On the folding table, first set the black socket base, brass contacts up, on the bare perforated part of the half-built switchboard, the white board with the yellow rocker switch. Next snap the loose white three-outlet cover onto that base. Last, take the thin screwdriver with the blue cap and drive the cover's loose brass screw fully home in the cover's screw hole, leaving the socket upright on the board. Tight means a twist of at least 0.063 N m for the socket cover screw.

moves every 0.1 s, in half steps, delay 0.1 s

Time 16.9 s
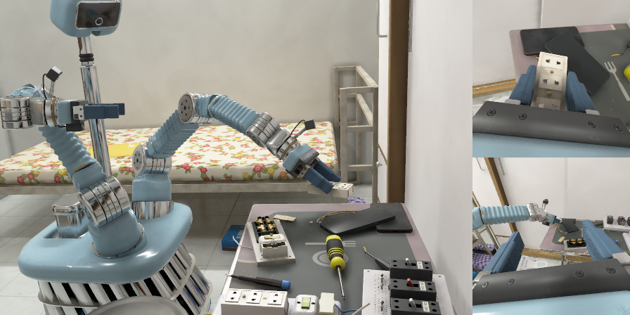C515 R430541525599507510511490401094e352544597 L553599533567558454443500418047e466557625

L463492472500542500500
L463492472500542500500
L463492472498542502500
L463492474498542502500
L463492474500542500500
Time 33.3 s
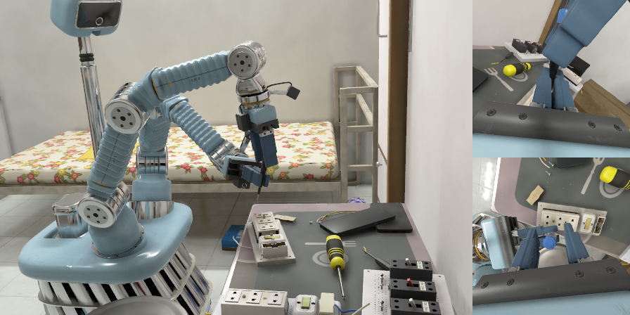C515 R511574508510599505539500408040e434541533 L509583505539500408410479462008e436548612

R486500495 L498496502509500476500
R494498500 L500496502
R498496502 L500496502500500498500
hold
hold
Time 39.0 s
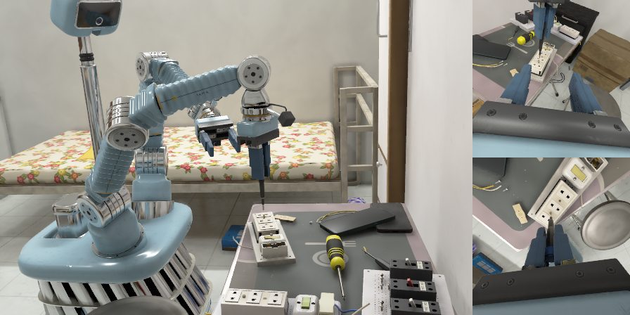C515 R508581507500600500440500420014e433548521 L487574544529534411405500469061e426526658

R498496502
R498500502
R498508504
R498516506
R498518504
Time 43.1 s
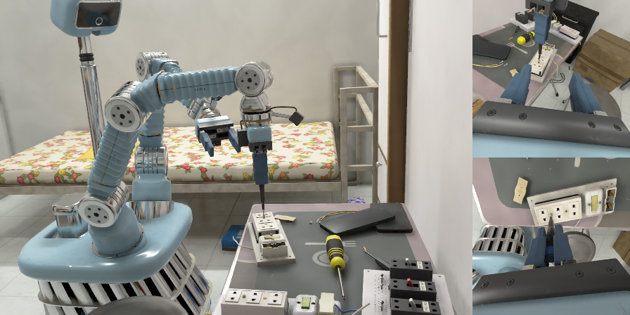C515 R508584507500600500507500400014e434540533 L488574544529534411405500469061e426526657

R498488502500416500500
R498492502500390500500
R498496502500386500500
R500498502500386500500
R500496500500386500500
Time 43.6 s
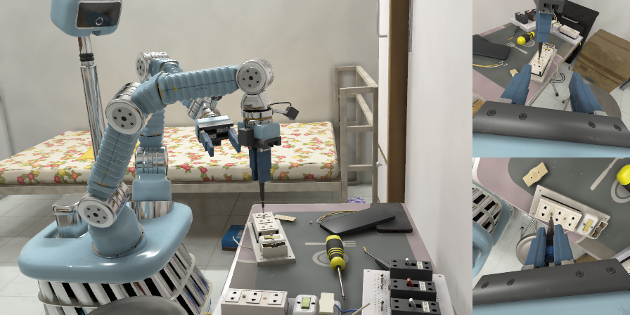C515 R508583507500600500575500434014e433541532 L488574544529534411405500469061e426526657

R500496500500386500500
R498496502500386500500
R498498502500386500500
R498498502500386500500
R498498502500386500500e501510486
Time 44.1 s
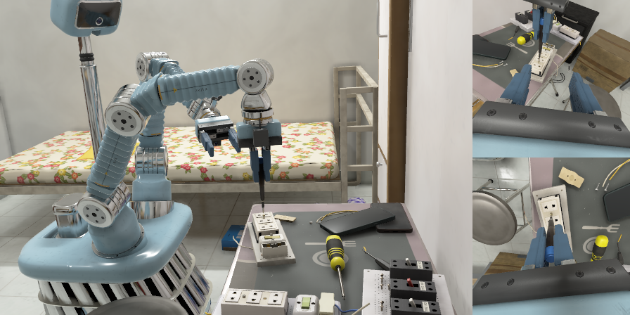C515 R508583507500600500596500526014e433541530 L488574544529534411405500469061e426526657

R498496502500384500500
R500496502500386500500
R500496502500386500500
R500496502500386500500
R498496502500386500500
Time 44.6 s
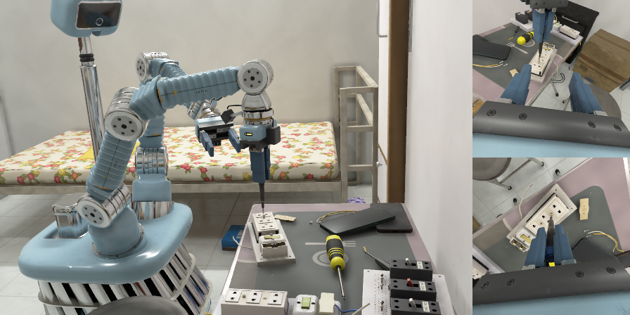C515 R508583507500600500530500596014e433543527 L488574544529534411405500469061e426526658

R498496502500386500500
R498496502500388500500
R498496502500388500500
R498498502500386500500
R500498502500384500500
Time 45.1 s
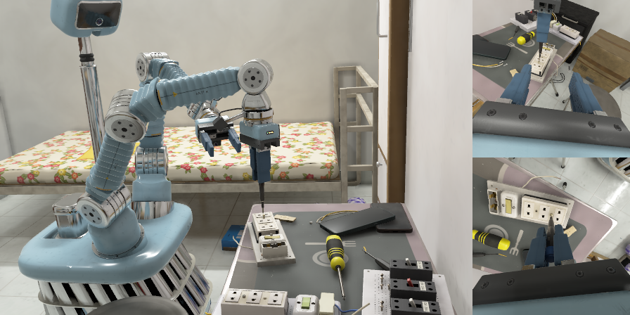C515 R508583507500600500437500577014e433544525 L488574544529534411405500469061e426526658

R500496502500386498500e501508484
R498496502500386498500
R498496502500386500500
R498496502500386500500
R500496502500386500500
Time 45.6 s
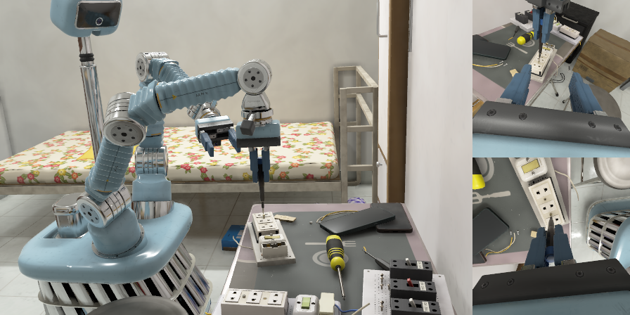C515 R508583507500600500401500489014e433546522 L488574544529534411405500469061e426526658

R498498502500386500500
R498500502500392500500
R498506502500430498500
R498512502500478498500
R500510502500538500500
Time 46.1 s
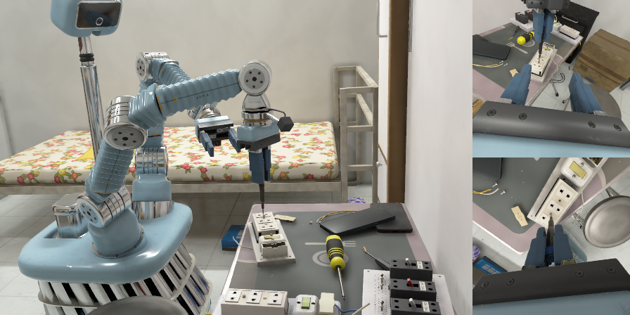C515 R508584507500600500439500421014e431547521 L487574544529534411405500469061e426526658

R500508500500584502500
R500508500500610502500
R500508500500618500500
R500508500500618500500e500498502
R500508500500618502500
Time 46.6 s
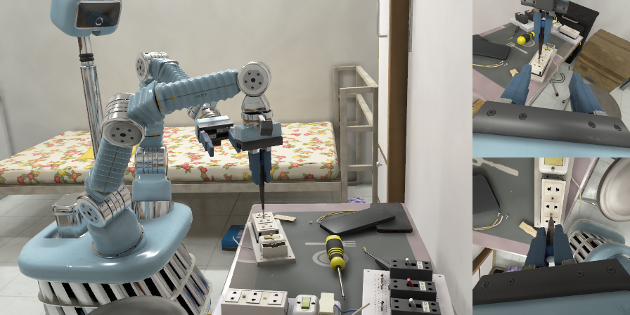C515 R508584507501600500401501485014e432545523 L487574544529534411405500469061e426526657

R500508500500616502500
R500508500500618500500
R498508500500618500500
R498508500500618502500
R500508500500618502500
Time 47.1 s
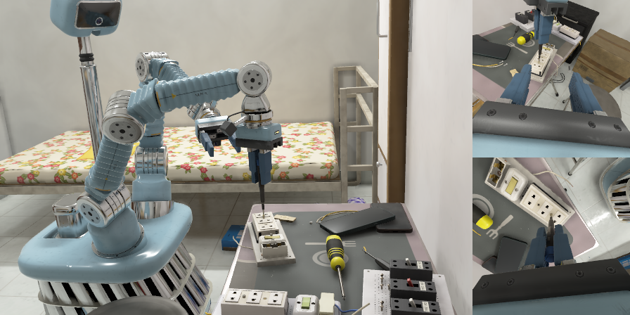C515 R508584507501600500433500574014e432544525 L487574544529534411405500469061e426526657

R500508500500618502500
R498508500500618502500
R498508500500618500500
R498508502500618500500
R498508500500618502500
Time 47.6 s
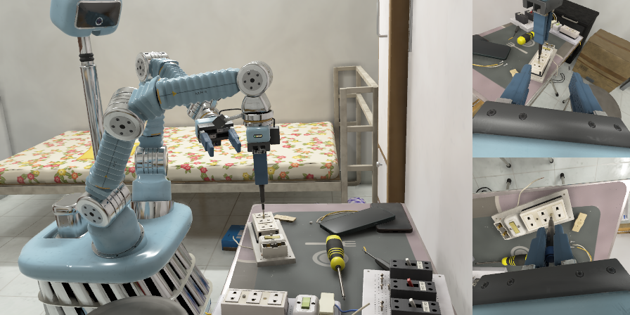C515 R508584507501600500526500597014e432542528 L487574544529534411405500469061e426526657

R500508500502616502500
R498508500502618502500
R498508502500618502500e502500502
R498508502500618502500
R498508502500618502500
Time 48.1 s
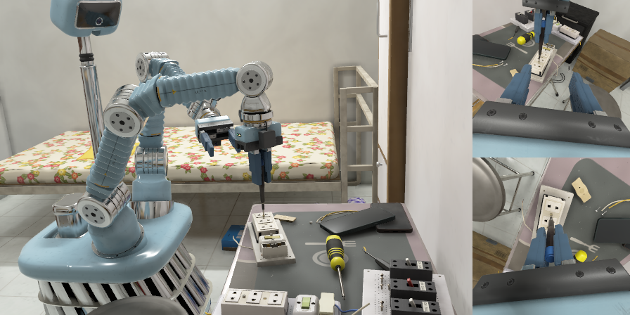C515 R508584507500600500595500531014e432542529 L487574544529534411405500469061e426526657

R498508502500618500500
R500508502500618500500
R500508502502618500500
R500508502502618502500
R500508502500616500500
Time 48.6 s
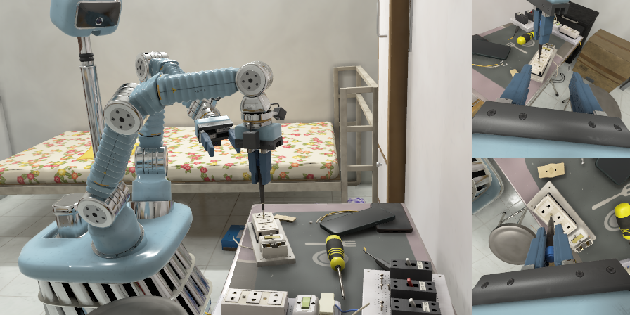C515 R508584507500600500577500437014e433540532 L487574544529534411405500469061e426526657

R500508502500616500500
R500508502500610500500
R500508502500572500500
R500508502500534500500
hold
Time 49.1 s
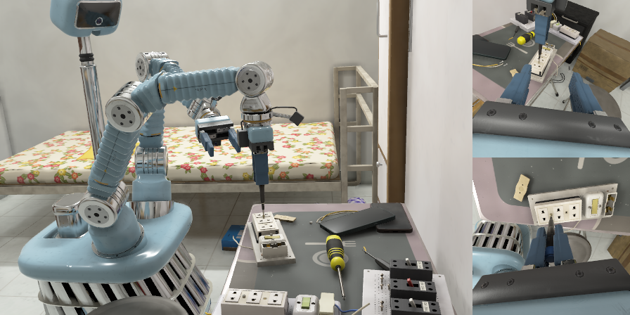C515 R508585507500600499509499400014e433540534 L487574544529534411405500469061e426526657

R500508500
hold
R500502500
R500494502
R500490502500478500500
R498488502500436500500
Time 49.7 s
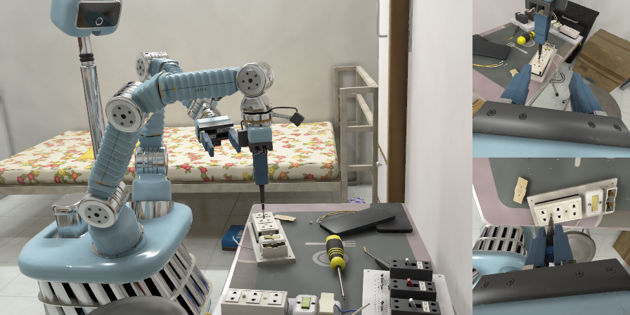C515 R508584507500600500508500400014e434540534 L488574544529534411405500469061e426526657

R498492500500402500500
R498496502500388500500
R500496502500384500500
R498496502500386500500e499508484
R500496502500386500500
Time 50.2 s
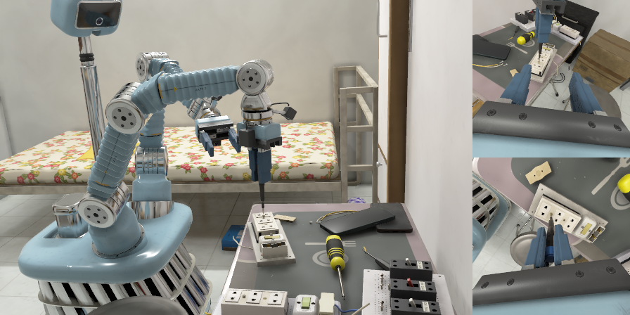C515 R508583507500600500575500434014e433540532 L487574544529534411405500469061e426526658

R498498500500386500500
R500496502500386500500
R498496502500386500500
R498496502500386500500
R498498502500386500500
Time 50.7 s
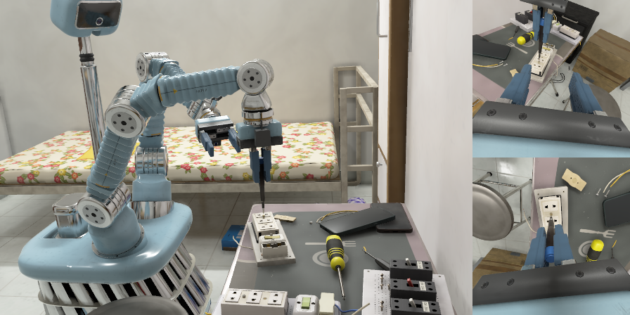C515 R508583507500600500596500527014e433542529 L488574544529534411405500469061e426526658

R500498502500384500500
R500496502500386500500
R498496502500386500500
R498496502500386500500
R498496502500386500500
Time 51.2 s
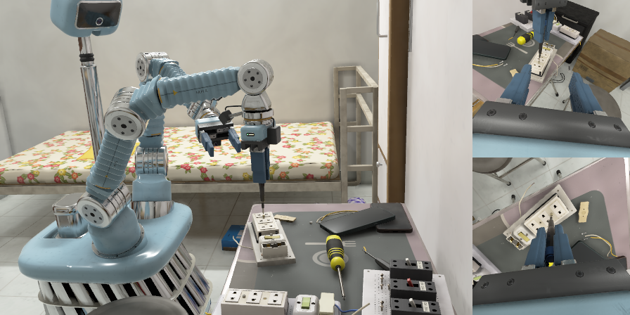C515 R508584507500600500520500598014e433543527 L488574544529534411405500469061e426526658

R500496502500386500500
R500498502500384500500
R498498502500386500500e499508484
R498496502500386500500
R498496502500386498500
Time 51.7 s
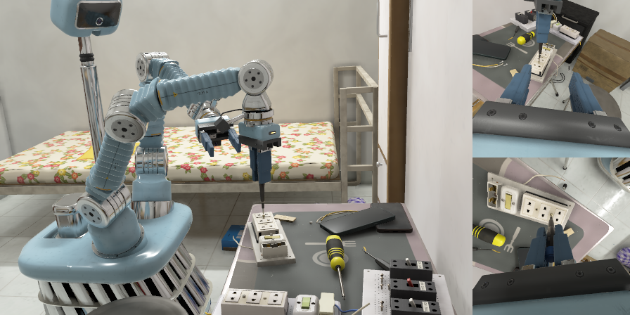C515 R508584507500600500437500577014e433544525 L488574544529534411405500469061e426526658

R500496502500386498500
R498496502500386500500
R498496502500386500500
R498498502500386500500
R498496500500386500500
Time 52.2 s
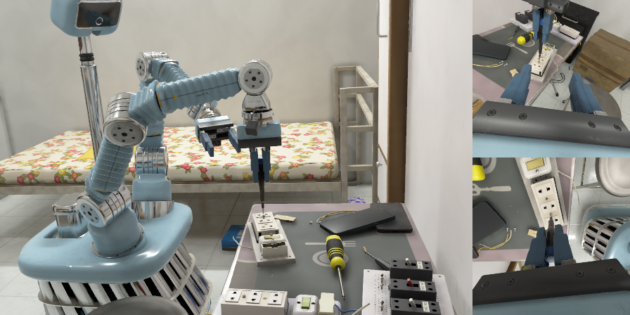C515 R508584507500600500402500479014e432546522 L488574544529534411405500469061e426526657

R500496500500386500500
R500502502500408498500
R498512502500450498500
R498512502500508500500
R500508502500566500500e500502498
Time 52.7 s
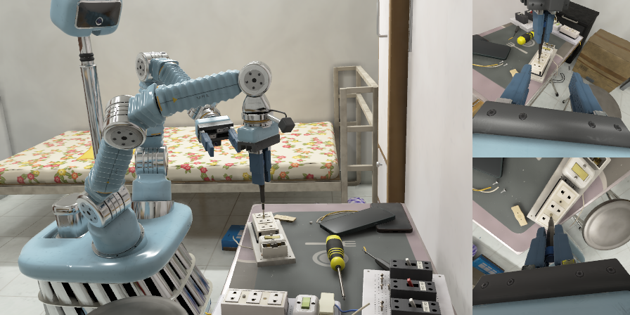C515 R508585507500600500439500420014e432547520 L487574544529534411405500469061e426526657

R500508502500602502500
R500508502500616502500
R500508502500616502500
R500508502502616500500
R500508500502618500500
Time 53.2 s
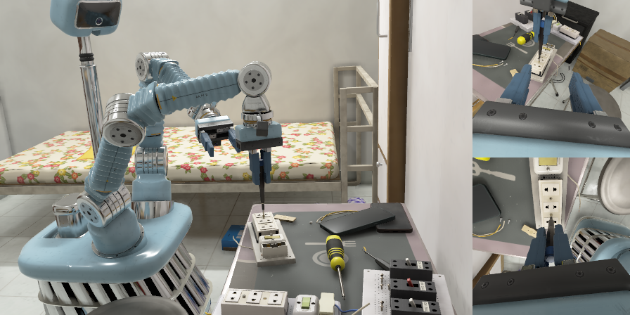C515 R508585507500600500400500494014e432545523 L487574544529534411405500469061e426526657

R500508500500618500500
R500508502500618502500
R500508502500618502500
R500508502500618500500
R498508500500618500500
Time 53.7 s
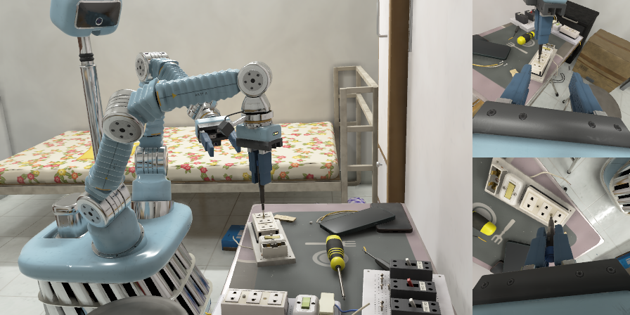C515 R508585507500600500441500581014e432543526 L487574544529534411405500469061e426526657

R498508500502616500500
R500508500502618500500
R500508502500618502500e504502502
R500508502500618502500
R498508502502618500500
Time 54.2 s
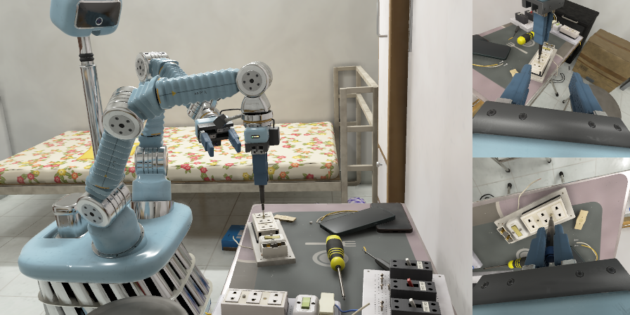C515 R508585507500600499535500594014e432543527 L487574544529534411405500469061e426526657

R498508500502618500500
R500508502502618502500
R500508502500618502500
R498508502500618502500
R498508502500618500500
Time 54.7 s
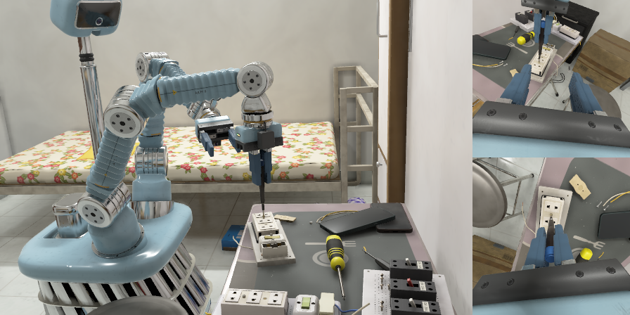C515 R508585507500600499598500522014e433541530 L487574544529534411405500469061e426526657

R498508502502618500500
R500508502500616500500
R500508502502618502500
R500508502502618502500
R498508502500618500500
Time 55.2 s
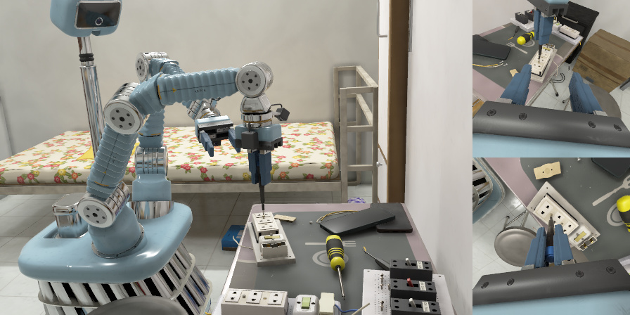C515 R508585507500600500578500437014e433541532 L487574544529534411405500469061e426526657

R498508502500618500500
R500508502500594502500
R500508502500552502500
hold
hold
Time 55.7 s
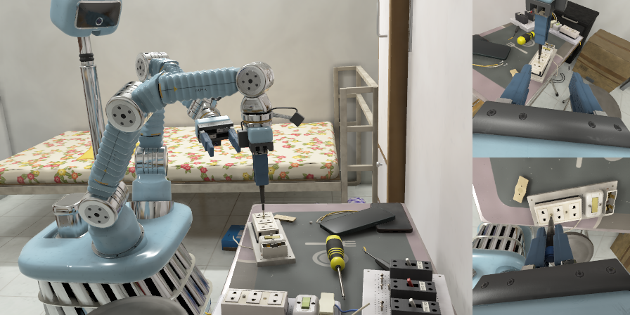C515 R508585507500600500509500400014e434540534 L488574544529534411405500469061e426526657

hold
R500500502
R500492502502494500500
R498490502502458500500
R498488500500416500500e499506486
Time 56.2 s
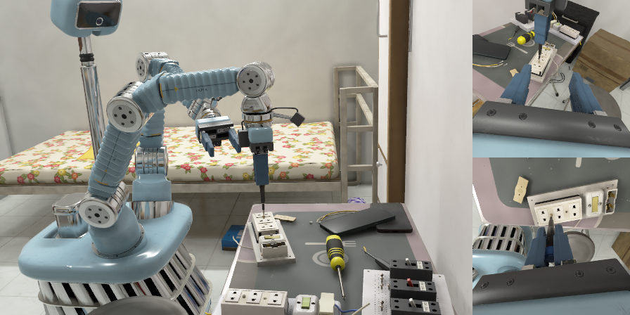C515 R508584507500600501518501402014e434540534 L488574544529534411405500469061e426526657

R498492500498392500500
R498496502500386500500
R500498504500386500500
R500496502500386500500
R500496500500386500500
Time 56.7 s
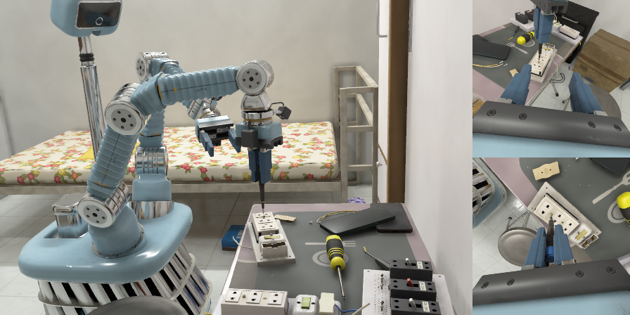C515 R508584507500600500591500459014e433541531 L488574544529534411405500469061e426526658

R498496500500386500500
R498498502500386500500
R498498504500386500500
R500496502500386500500
R500496502500386500500
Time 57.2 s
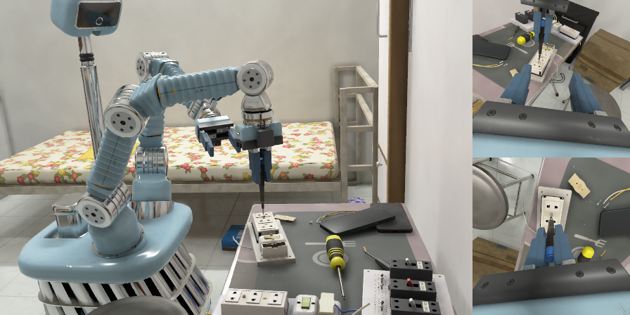C515 R508584507500600500589500546014e433542529 L488574544529534411405500469061e426526658

R500496502500386500500
R498496502500386500500
R498496502500386500500
R498498502500386500500
R498498502500386500500e501510484
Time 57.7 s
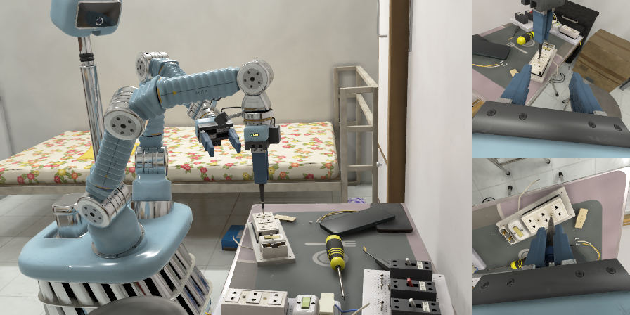C515 R508584507500600500501500600014e432543527 L488574544529534411405500469061e426526657

R498496500500386500500
R498496500500386500500
R500496502500386500500
R498498502500386500500
R498498502500386500500
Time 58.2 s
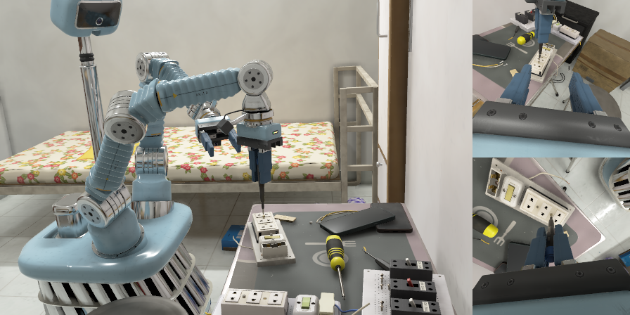C515 R508584507500600500417499555014e433545524 L488574544529534411405500469061e426526658

R498496502500384498500
R500496502500386498500
R500496502500386500500
R500496502500386500500
R498496502500384500500
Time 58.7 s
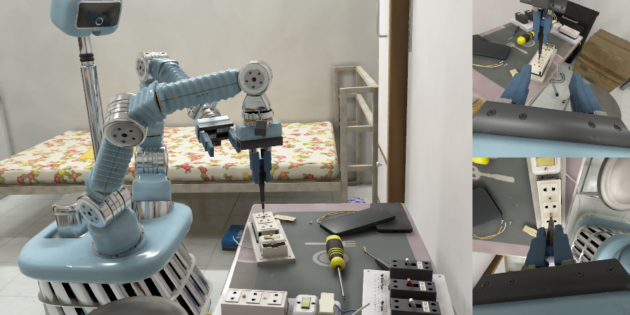C515 R508584507500600500408500460014e433546522 L488574544529534411405500469061e426526658

R498498502500394498500e499510484
R498506502500430498500
R498514502500478500500
R498510502500538500500
R500510502500586502500
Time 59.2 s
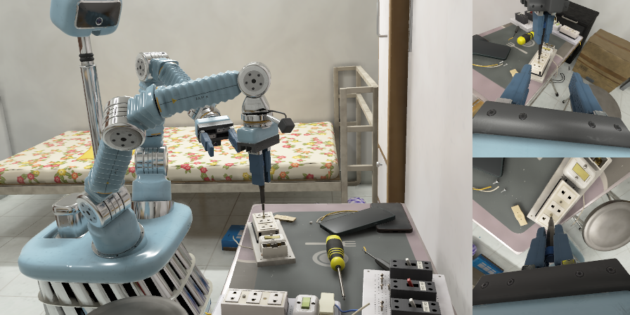C515 R508585507501600500437500423014e432547520 L487574544529534411405500469061e426526658

R500510500500612502500
R500510500500618502500
R498510500500618500500
R500510500500616502500
R500510500500616502500
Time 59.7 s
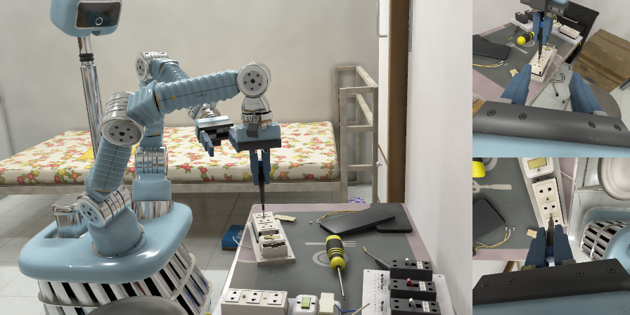C515 R508585507501600500401501514014e431545523 L487574544529534411405500469061e426526657

R500510500500618502500
R498510500500618500500
R498510500500618502500
R500510500500618502500
R500510500500618502500e502500502
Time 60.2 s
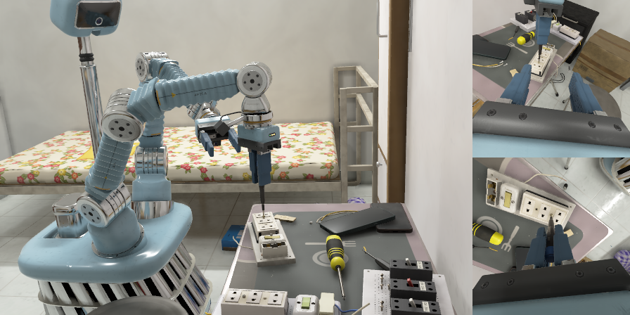C515 R508585507500600500458500591014e432543526 L487574544529534411405500469061e426526657

R498510500500618500500e500500502
R498510500502616500500e500498504
R498510500502618500500
R500510502500616502500
R500510502500618502500
